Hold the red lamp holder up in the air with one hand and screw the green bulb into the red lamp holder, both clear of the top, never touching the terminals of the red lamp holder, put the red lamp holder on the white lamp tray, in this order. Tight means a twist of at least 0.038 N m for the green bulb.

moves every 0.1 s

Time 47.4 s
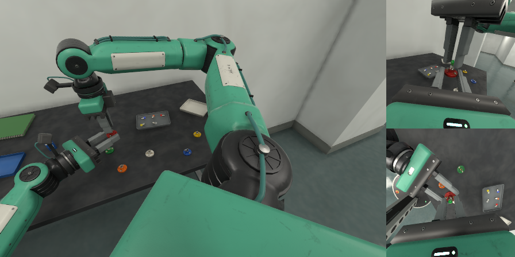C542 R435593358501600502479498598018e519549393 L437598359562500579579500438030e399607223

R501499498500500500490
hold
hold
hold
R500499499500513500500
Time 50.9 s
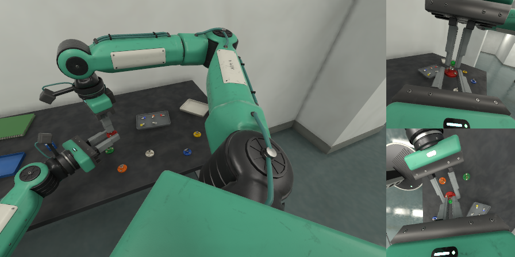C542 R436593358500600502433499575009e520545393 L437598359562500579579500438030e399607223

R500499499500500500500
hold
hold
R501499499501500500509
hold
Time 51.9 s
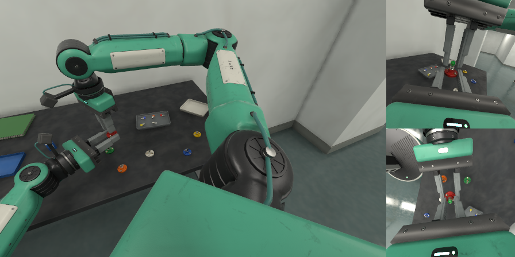C542 R435593358501600502413500550018e519545393 L437598359562500579579500438030e399607223

R501499499499446499500
R501499499499446499500
R500499499499445499500e499500500
R500499498499445499500
R501498498499445499500
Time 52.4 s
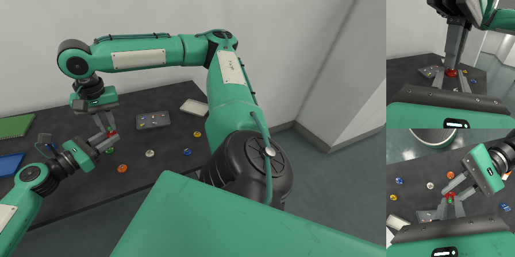C542 R435593357500600501411501453018e520546393 L437598359562500579579500438030e399607223

R501499498499446498500
R501499499499446498500e498499500
R500499499499445499500
R501498499499445499500
R501499499499445499500
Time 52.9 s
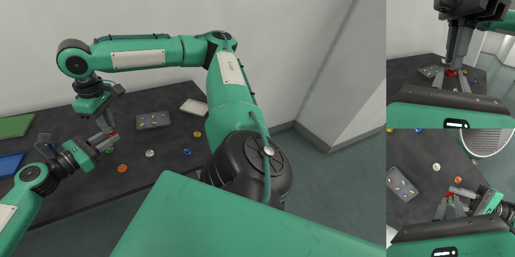C542 R436593358501600501492501400018e519546393 L437598359562500579579500438030e399607223

R501499499499446499500e498501500
R501499499499445499500
R500498498499445499500
R500499498499446499500e497501500
R500499499499446499500
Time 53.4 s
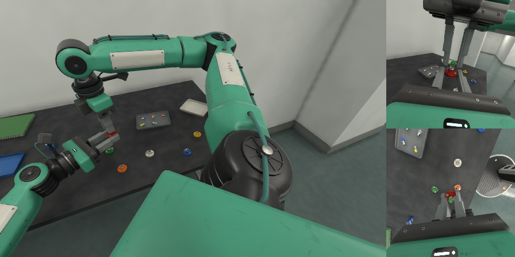C542 R435593358502600501579499439018e519547393 L437598359562500579579500438030e399607223

R501499499499445499500
R501499499499445499500e499500500
R501499499499445499500
R500498498499445500500
R501499498499446499500
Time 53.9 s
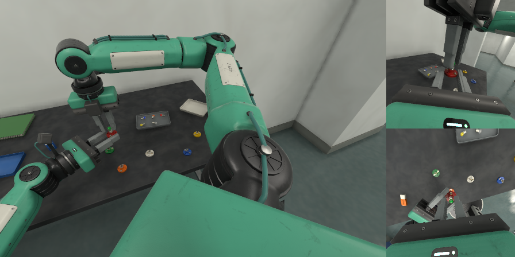C542 R435593358502600502594498535018e519548393 L437598359562500579579500438030e399607223

R501499499499445499500e499500500
R501499499499445499500
R501499499499446500500
R501499498500457500500
R500499498500478500500
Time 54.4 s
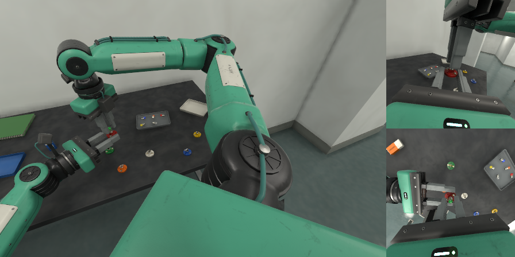C542 R436593358501600502536497593018e519549393 L437598359562500579579500438030e399607223

hold
R500499499
hold
R501499499500501500490
hold
hold
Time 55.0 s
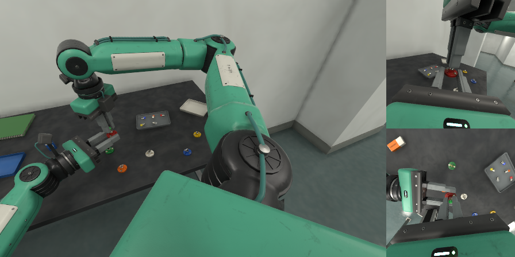C542 R436593358501600502532498595010e519549393 L437598359562500579579500438030e399607223

R501499499500500500497
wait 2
R500499498501512500500
R500499498501533500500e498497500
R501499498501548501500
R501499499502553501500
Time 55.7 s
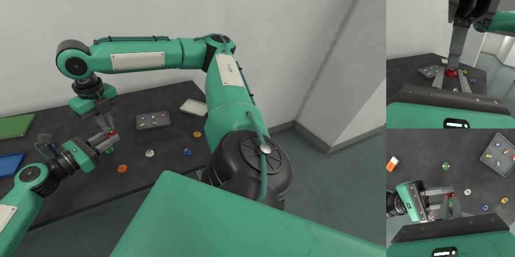C542 R436593358501600502567498574009e519549393 L437598359562500578578500438030e400607223

R501499499501554501500e500498500
R500499498501554501500
R501499498501554501500
R501499498501554501500
R500499498501555501500e500497500
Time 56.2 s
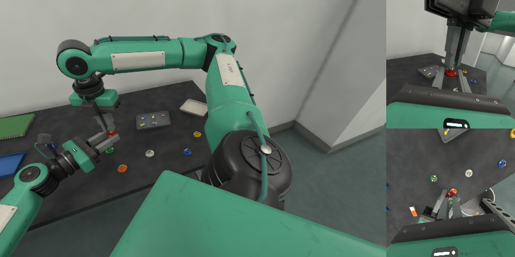C542 R436593358502600501599499485009e519548393 L437598359562500579579500438030e399607223

R500499498501555501500
R500498498501554501500
R500499498501554501500
R500499498501554501500e500497500
R500499498501554501500
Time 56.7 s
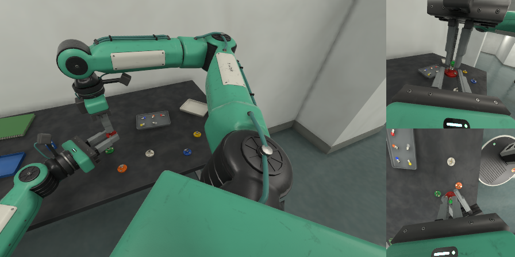C542 R436593358502600501541500409009e519547393 L437598359562500579579500438030e399607223

R500499498501554501500
R500499499501554501500
R500499499501554501500e501497500
R500499499501554501500
R500499499502554502500
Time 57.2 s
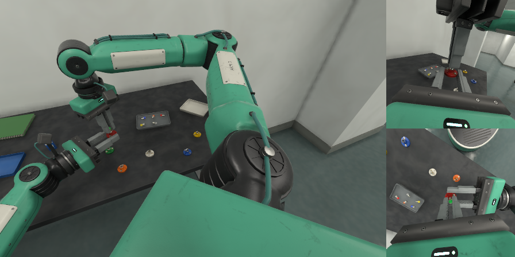C542 R436593357502600501446501416009e520546393 L437598359562500579579500438030e399607223

R500499499502554502500
R500499499501554501500e500498500
R500499499501554501500
R500499499502554502500
R500499499502555502500
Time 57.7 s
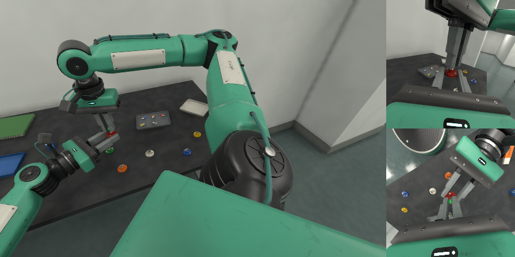C542 R436593357501600502400501500009e520546393 L437598359562500579579500438030e399607223

R500499500501543501500e500498500
R500499500500521501500
hold
hold
R500499499501500500500 L501498498500500500526
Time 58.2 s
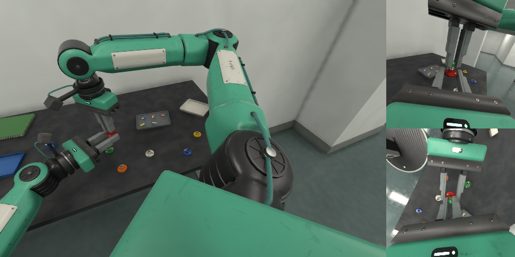C542 R436593358500600501407500538009e520545393 L437598359562500579579500438030e399607223

hold
hold
hold
hold
hold
R503498500
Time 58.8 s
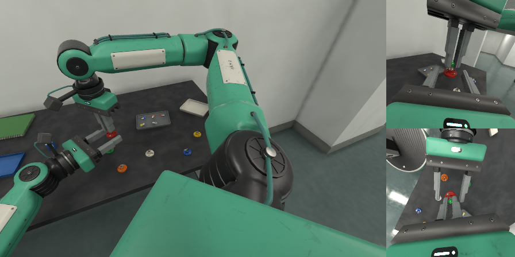C542 R435593358501600502407500538009e520545393 L437598359562500579579500438056e399607223

R511497510500499500500 L498499496
R520496523 L496499493
R528496533500497500500 L494499490
R533497539500495500500 L493499488
R535498542500494500500 L490499486
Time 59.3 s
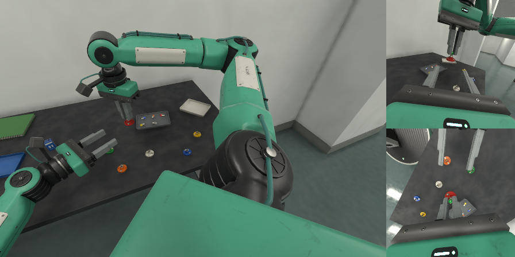C542 R448592373500600501405500533009e535550392 L434598355562500579579500438056e397607219

R536499542500493500500 L489499484
R535499542500492500500 L487499483
R535499542500492499500 L488499483
R536499542500492499500 L488499483
R536499542500491500500 L488499483
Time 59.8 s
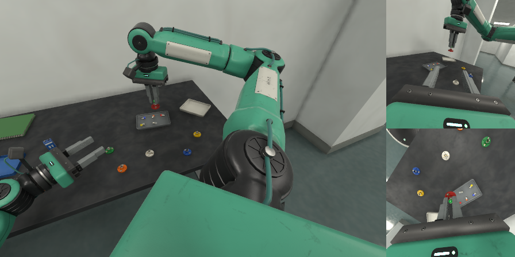C542 R465593394500600501402500520009e555558387 L428598347562500579579500438056e394608211

R536499542500491500500 L488498483
R535499541500491500500e519512491 L488499483e497501494
R535499542501491500500 L488499483e495499486
R535499542501490500500 L488499483e494499486
R535500542500491499500 L488499483e495500486
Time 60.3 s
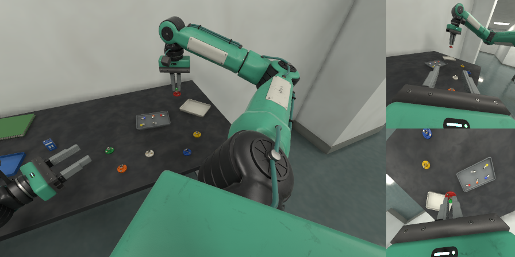C542 R486593420500600500400500501009e566564382 L420598338562500579579500438056e391609203

R535499542500491500500 L487499483
R535503542501491500500 L488499483
R533510539501492500500 L488499483
R524525529501492500500 L489499484
R514541518501493500500 L489499485
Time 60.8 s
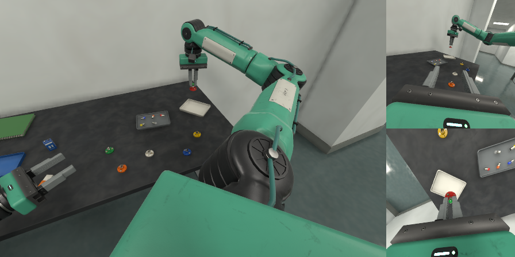C542 R501599438499600500401499487009e570566380 L414598331562500579579500438056e389609195

R506548507500494500500 L492499487
R502547501500495500500e503501498 L493499489
R500537499501496500500e501503499 L495499491
R500526499 L496499494
R500512498 L498499496
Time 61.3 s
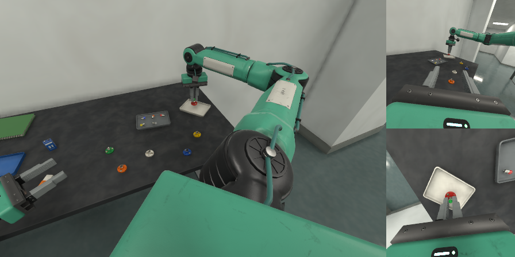C542 R503622440500600500402500479009e572566379 L411598326562500579579500438056e389609191

R501503498
hold
hold
R500499499
R500501499
R500503499
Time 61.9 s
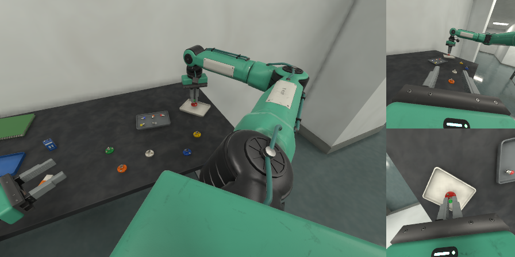C542 R503622440500600500402500479009e573566379 L410598326562500579579500438056e389609190

R500504499
R501504499
R501503499
R501503498
R500503498
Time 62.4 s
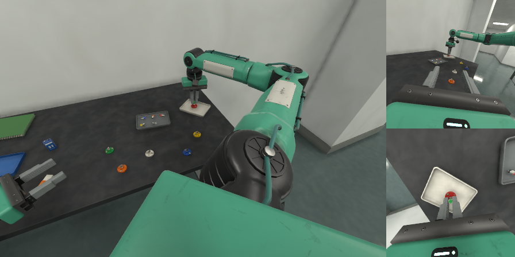C542 R503625440500600500402500479009e572566379 L410598326562500579579500438056e389609190

R500502499
R500502499
R501502499
R501502499
R501498499
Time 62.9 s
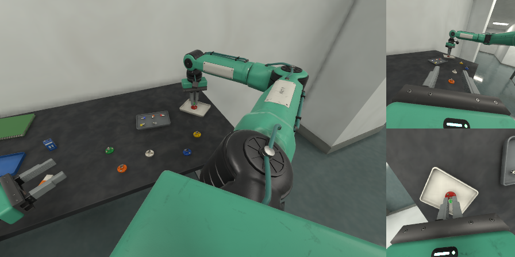C542 R503627441500600500402500479009e572566379 L410598326562500579579500438056e389609191

hold
R500499499
hold
hold
hold
R501499498500500500525
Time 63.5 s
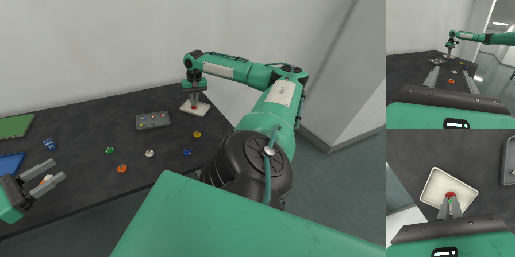C542 R503627440500600500402500479009e572566379 L410598326562500579579500438056e389609191

hold
hold
R500498499
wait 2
R501498499
R501490499
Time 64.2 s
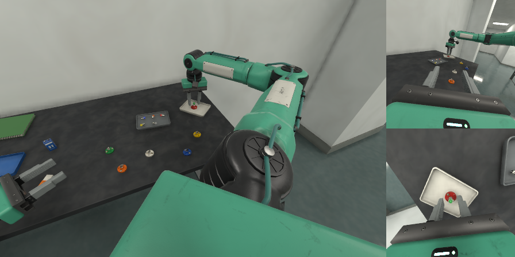C542 R503626440500600500402500479034e572566379 L410598326562500579579500438056e389609190

R501479499
R500466498
R501455499
R501456499
R501464499
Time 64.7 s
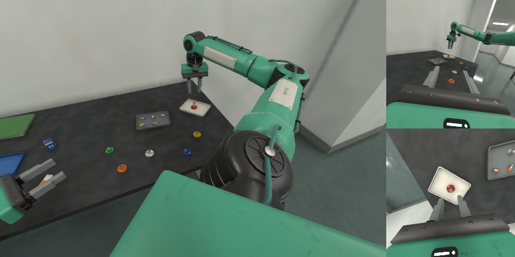C542 R503608440499600500402499479034e572565379 L410598326562500579579500438056e389609191

R500478499
hold
hold
hold
hold
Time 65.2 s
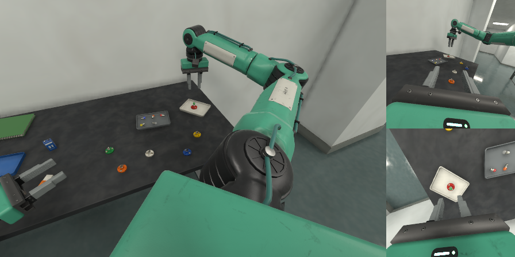C542 R503604440500600500402500479034e571565379 L410598326562500579579500438056e389609190

hold
hold
hold
hold
hold
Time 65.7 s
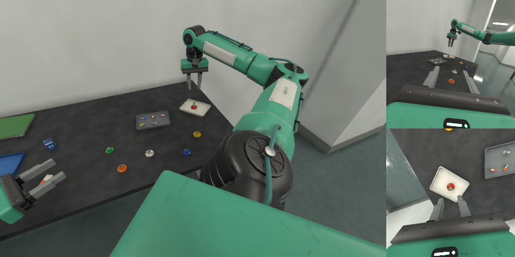C542 R503604440500600500402500479034e571565380 L410598326562500579579500438056e389609190

done
